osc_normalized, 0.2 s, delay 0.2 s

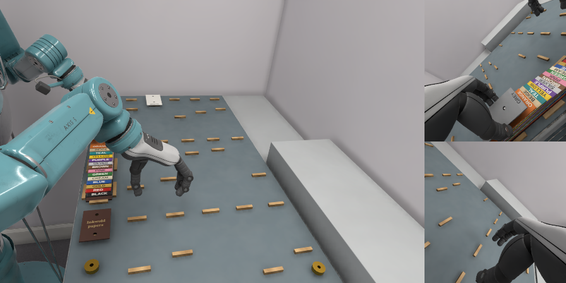R 461 -162 104, 0 0 -100, 100 0 0, 65, tips 16 7 124, 22 87 126, 4 87 125. L 334 132 84, 1 1 -100, -100 1 -1, 52, tips 17 -13 125, 21 -80 126, 3 -81 126. Base. Camera 413 -629 512, 26 81 -52, 97 -24 10

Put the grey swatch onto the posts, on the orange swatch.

[0.000, 0.000, 0.000, 0.000, 0.000, 0.000, -0.36, 0.000, 0.000, 0.000, 0.000, 0.000, 0.000, 0.000, 0.000, 0.000, 0.000, 0.000, -0.011, 0.000, 0.000, 0.000, 0.22, 0.000, 0.000, 0.000, 0.000, 0.000, 0.000, 0.000, 0.000, 0.000, 0.000, 0.000, 0.000]
